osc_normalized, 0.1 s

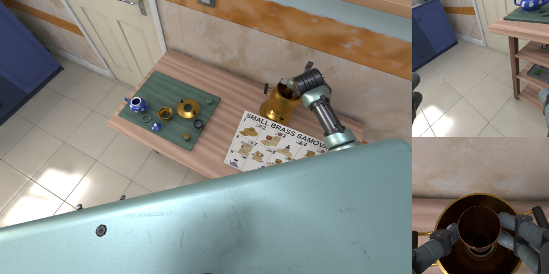R 540 -506 234, 52 -39 -76, -58 -81 2, 37, tips 0 -29 145, 12 26 146, -12 25 146. L 251 373 104, 88 21 -42, 8 -95 -30, 126, tips 0 75 145, 12 -74 147, -12 -74 147. Base. Camera 109 -14 867, 40 -9 -91, -22 -98 0

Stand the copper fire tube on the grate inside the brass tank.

[0.001, -0.002, -0.016, 0.000, 0.000, 0.000, 0.64, 0.000, 0.000, 0.000, 0.000, 0.000, 0.000, 0.000, 0.000, 0.000, 0.000, 0.002, -0.001, 0.000, 0.000, 0.000, -1.00, 0.000, 0.000, 0.000, 0.000, 0.000, 0.000, 0.000, 0.000, 0.000, 0.000, 0.000, 0.000]
